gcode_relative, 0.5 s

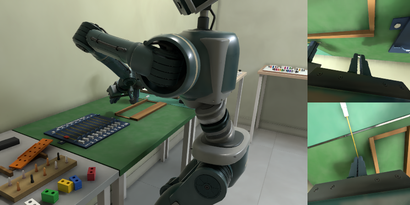R 495 -309 12, 0 -1 -100, -100 6 0, 1. L 491 -99 59, 65 -28 -71, 40 92 0, 8. Base. Camera -275 868 446, 46 -83 -30, -87 -49 4

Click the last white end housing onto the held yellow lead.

T1 G91 G1 X0.0 Y0.0 Z0.0 A0.0 B0.0 C0.0 S0.4
T2 G91 G1 X-1.0 Y-7.4 Z6.9 A4.0 B10.8 C38.5 S0.0
